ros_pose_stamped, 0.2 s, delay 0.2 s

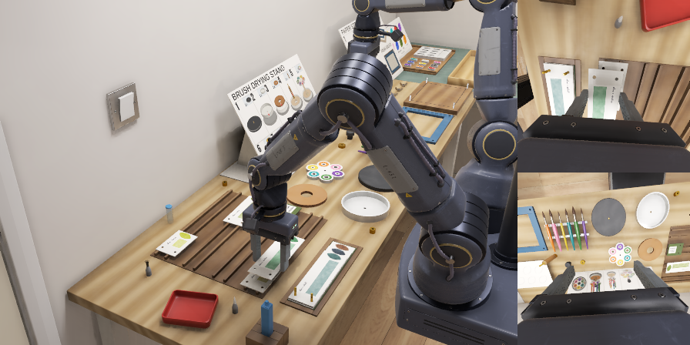R 441 -335 270, 0 0 -100, 0 100 0, 110. L 416 240 53, 0 0 -100, 100 0 0, 57. Camera -48 1055 790, 45 -75 -48, -86 -51 -2
right_pose: {position: {x: 0.4405, y: -0.3347, z: 0.2705}, orientation: {x: 0.000, y: -1.000, z: 0.000, w: 0.001}}
right_gripper: {position: 0.1100}
left_pose: {position: {x: 0.4159, y: 0.2402, z: 0.0527}, orientation: {x: 0.706, y: 0.709, z: 0.001, w: 0.001}}
left_gripper: {position: 0.0570}

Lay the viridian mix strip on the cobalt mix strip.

right_pose: {position: {x: 0.4405, y: -0.3347, z: 0.2705}, orientation: {x: 0.000, y: -1.000, z: 0.001, w: 0.002}}
left_pose: {position: {x: 0.3348, y: 0.2365, z: 0.0513}, orientation: {x: 0.706, y: 0.708, z: -0.001, w: -0.001}}
left_gripper: {position: 0.0472}
